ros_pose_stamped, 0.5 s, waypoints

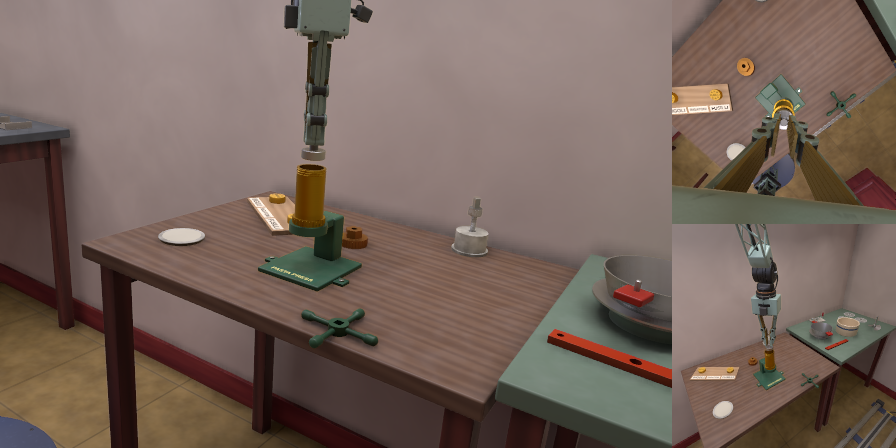R 423 -612 1032, -1 0 -100, -80 -60 1, 15. Camera -471 -1132 1198, 84 44 -31, 48 -87 7
pose: {position: {x: 0.4233, y: -0.6117, z: 1.0316}, orientation: {x: 0.895, y: -0.447, z: -0.003, w: 0.003}}
gripper: {position: 0.0149}

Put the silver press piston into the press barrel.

pose: {position: {x: 0.4230, y: -0.6113, z: 1.0252}, orientation: {x: 0.895, y: -0.447, z: -0.002, w: 0.001}}
gripper: {position: 0.0086}
